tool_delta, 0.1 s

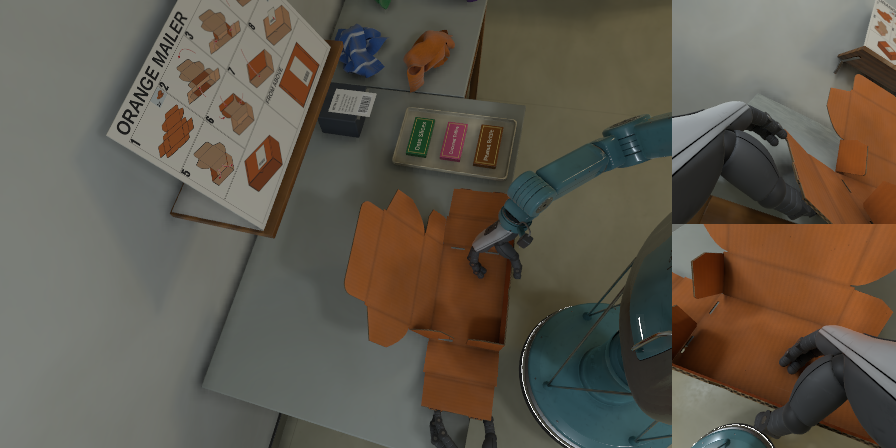R 161 1089 356, 23 80 -55, -87 43 26, 65, tips 15 7 124, 21 87 125, 4 86 125. L 51 1088 62, -15 28 95, 98 16 11, 81, tips 15 1 124, 21 -94 125, 4 -95 125. Base. Camera 1906, -17 89 41, 98 18 0

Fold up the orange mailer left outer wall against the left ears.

R494503509503499502511t501501501i500500500m496523500 L522494514493498482499t501500500i500500500m500500500 B500500500
